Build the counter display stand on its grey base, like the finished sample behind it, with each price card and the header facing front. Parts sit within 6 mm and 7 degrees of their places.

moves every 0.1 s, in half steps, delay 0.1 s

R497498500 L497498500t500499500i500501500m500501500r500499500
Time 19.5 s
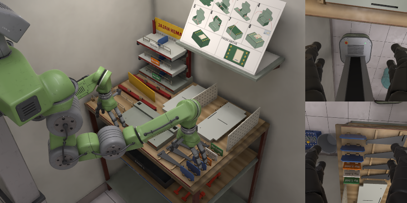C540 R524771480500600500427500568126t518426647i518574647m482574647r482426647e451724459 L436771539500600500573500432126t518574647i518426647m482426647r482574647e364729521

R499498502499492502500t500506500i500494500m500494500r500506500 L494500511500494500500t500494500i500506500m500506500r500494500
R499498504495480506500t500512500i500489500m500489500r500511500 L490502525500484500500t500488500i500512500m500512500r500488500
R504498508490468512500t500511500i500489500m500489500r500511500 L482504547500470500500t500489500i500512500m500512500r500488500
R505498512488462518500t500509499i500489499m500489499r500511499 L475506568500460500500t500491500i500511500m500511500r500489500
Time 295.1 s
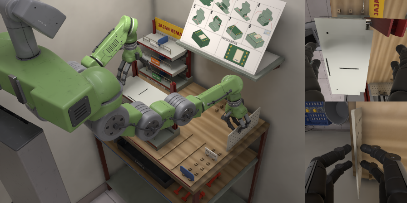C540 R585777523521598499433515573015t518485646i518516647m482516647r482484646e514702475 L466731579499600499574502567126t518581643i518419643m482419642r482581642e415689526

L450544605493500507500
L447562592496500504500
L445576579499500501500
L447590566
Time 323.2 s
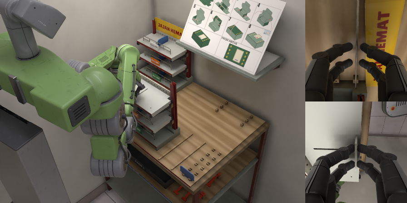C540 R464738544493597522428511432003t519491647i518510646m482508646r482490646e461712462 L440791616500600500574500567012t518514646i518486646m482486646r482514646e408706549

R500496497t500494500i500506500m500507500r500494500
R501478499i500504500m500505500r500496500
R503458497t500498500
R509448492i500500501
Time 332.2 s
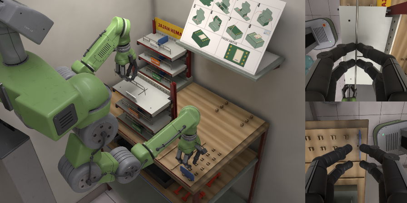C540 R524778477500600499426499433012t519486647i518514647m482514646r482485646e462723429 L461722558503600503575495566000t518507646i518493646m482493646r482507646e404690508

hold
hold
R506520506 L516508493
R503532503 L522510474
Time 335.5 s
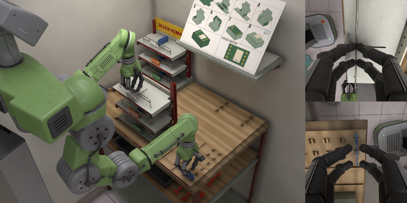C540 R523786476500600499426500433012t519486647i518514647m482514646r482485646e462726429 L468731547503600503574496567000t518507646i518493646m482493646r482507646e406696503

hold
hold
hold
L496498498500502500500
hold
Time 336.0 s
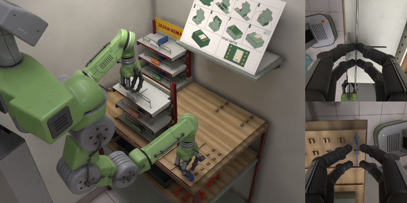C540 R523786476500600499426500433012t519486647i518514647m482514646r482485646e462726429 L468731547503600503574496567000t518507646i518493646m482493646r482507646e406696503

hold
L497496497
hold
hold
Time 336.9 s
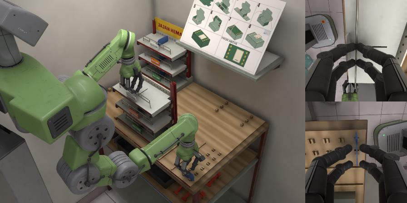C540 R523786476500600499426500433012t519486647i518514647m482514646r482485646e462726429 L467732547503600503575496566000t518507646i518493646m482493646r482507646e406696503

L500502494
L500506497
L499506501
L498506504
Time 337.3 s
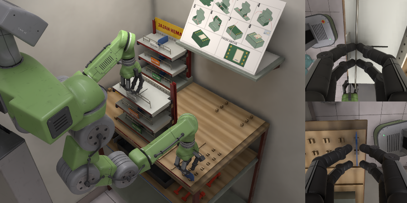C540 R523786476500600499426500433012t519486647i518514647m482514646r482485646e462726429 L468733546503600503575496566000t518507646i518493646m482493646r482507646e406697503

L503506506e504496504
Li500514493m500512495
L499502501
hold
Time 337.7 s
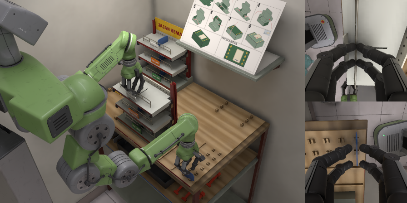C540 R523786476500600499426500433012t519486647i518514647m482514646r482485646e462726429 L469734547503600503575496566000t518507646i518493646m482493646r482507646e407696503

hold
R497516500 L497498500t500493497i500511495m500509496r500490495
R497534500 L497496500t500498499i500504499m500503499r500496499
R496528498 Lt500501500i500499500m500499500r500501500
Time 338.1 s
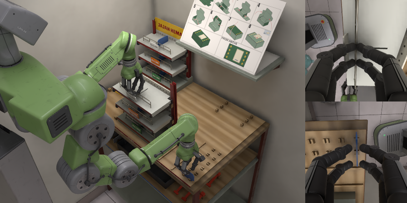C540 R523790476500600499426499433012t519486647i518514647m482514646r482485646e462727429 L468734547503600503575496566000t518508646i518492646m482492646r482508646e407696503

Lt500501500i500499500m500499500r500501500
Lt500502500i500498500m500498500r500502500
Lt500502500i500498500m500498500
Lt500504500i500496500m500496500r500503500
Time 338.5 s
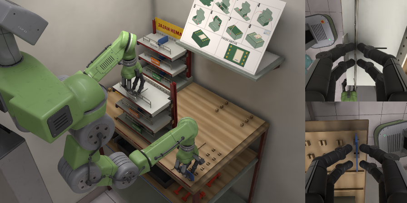C540 R522791476500600499426500433012t519486647i518514647m482514646r482485646e461728429 L468734547503600503575496566004t518510646i518490647m482490646r482510647e407696503

L499496499r500503500
L499478499m500497500r500503500
L496458501500498500500t500501500i500498500
L490448512499496501500t500501500
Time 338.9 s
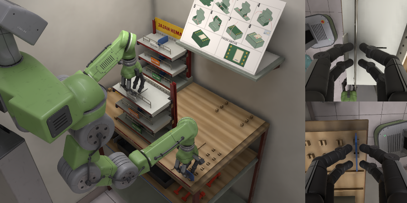C540 R522791476500600499426500433012t519486647i518514647m482514646r482485646e461728429 L469731547503600503575496566010t518513647i518487647m482487646r482513647e407693504

L478452532497494503500m500499500r500501500
L459472561497490503500
L444494586497488503500
L434514602498490504500
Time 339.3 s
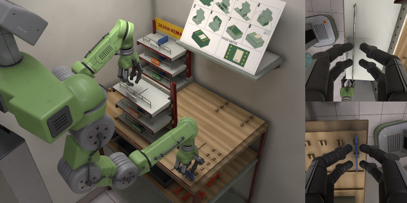C540 R522791476500600499426500433012t519486647i518514647m482514646r482485646e461728429 L463724556501600501571498571012t518514647i518486647m482486646r482514647e406687510

L430526603498494504500
L430544594500496503500
L431560585501496501500
L436578569
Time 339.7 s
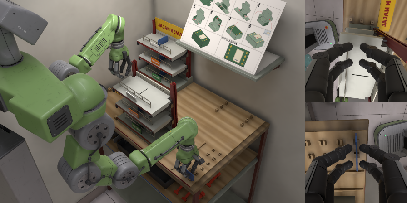C540 R522791476500600499426500433012t519486647i518514647m482514646r482485646e461728429 L448732579499600500567501574012t518514647i518486647m482486646r482514647e402690520

L439590558503498500500
L442600547
L445606541504498499500
L447610540
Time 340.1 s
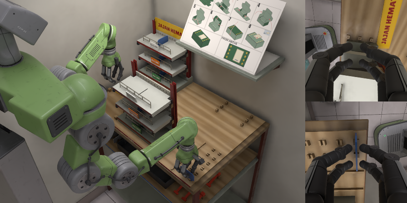C540 R522791476500600499426500433012t519486647i518514647m482514646r482485646e461728429 L437750589498600500567501575012t518514647i518486647m482486646r482514647e397702525

L449610540503496500500
L451608541501494499500
L454604541501492499500
L458588537501490499500
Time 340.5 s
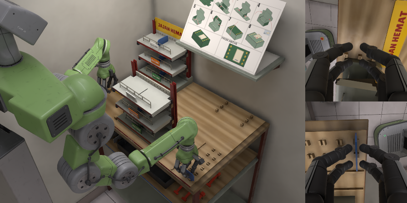C540 R522791476500600499426500433012t519486647i518514647m482514646r482485646e461728429 L427772598499600500564501577012t518514647i518486647m482486646r482514647e393710529

L468568527501490499500
L483538514501492499500
hold
R500500497
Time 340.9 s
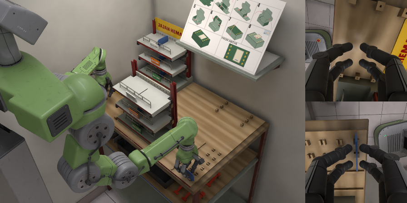C540 R522791476500600499426500433012t519486647i518514647m482514646r482485646e461728429 L421784604499600499559501581012t518514647i518486647m482486646r482514647e392712533

R500500497501500501500
L500498497
hold
hold
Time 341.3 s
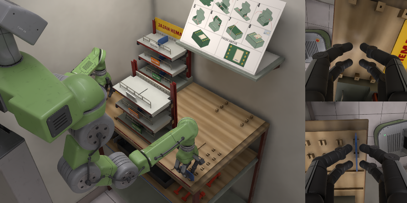C540 R522791476499600500426499433012t519486647i518514647m482514646r482485646e461728429 L421784603499600500559500581012t518514647i518486647m482486646r482514647e392712533

hold
hold
R501500499 L500498497
hold
hold
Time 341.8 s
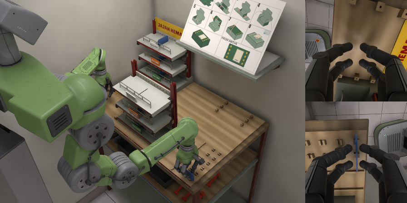C540 R523791476499600500426499433012t519486647i518514647m482514646r482485646e462728429 L421784604499600500559500581012t518514647i518486647m482486646r482514647e392712533

hold
Rt500505500i500494500m500496501r500504501
hold
R499498499t500505500m500495500r500504500
Rt500505500i500494500m500494500r500506500
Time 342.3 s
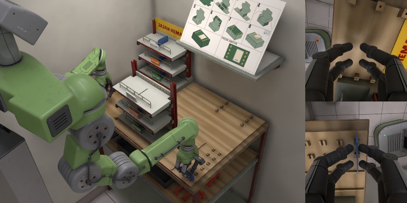C540 R523791476499600500426499433004t519490647i518510647m482511647r482488647e462728429 L421784604499600500559500581012t518514647i518486647m482486646r482514647e392712533

Rt500505500i500495500m500494500r500506500
Rt500500499i500499500m500495500
Rt500506497i500490495m500492496r500507496
Rt500516492i500476487m500478487r500521488
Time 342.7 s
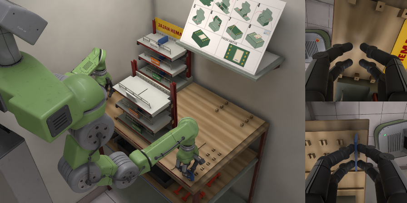C540 R523791476499600500426499433001t519491647i518508648m482508648r482492648e462728429 L421784604499600500559500581012t518514647i518486647m482486646r482514647e392712533

Rt500525486i500465477m500467477r500533478
Rt500526484i500463474m500465475r500535476
R499488499
R499472499
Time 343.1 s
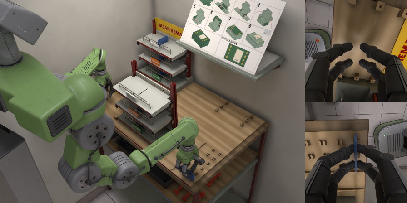C540 R522791476499600500426499433000t519494646i518506647m482506646r482493646e462727429 L421784604499600500559500581012t518514647i518486647m482486646r482514647e392712533

R499470499
R499482499
hold
hold
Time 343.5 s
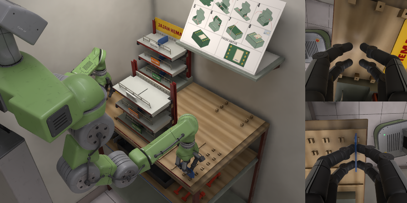C540 R522787476500600500426499433000t519494646i518506647m482506646r482493646e462726429 L421784604499600500559500581012t518514647i518486647m482486646r482514647e392712533

hold
R494468508501508499500 Lt500506500i500494500m500494500r500506500
R490436521504516499500 Lt500511500i500489500m500489500r500511500
R482412539510530499500 Lt500516500i500484500m500484500r500516500
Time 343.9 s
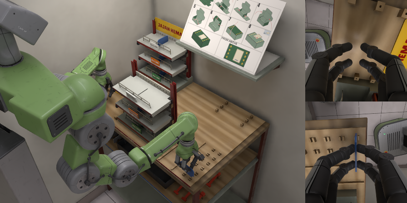C540 R522780479500600501422501437000t519494646i518506647m482506646r482493646e461725429 L422784604499600500559500581022t518519647i518481647m482482646r482518647e392712533

R475408555514542500500 Lt500517500i500482500m500482500r500518500
R470404567516544502500 Lt500518500i500481500m500481500r500519500
R470406570516542502500 L500498497t500518500i500481500m500481500r500519500
R470408573514538503500 L500500497t500515500i500484500m500484500r500516500
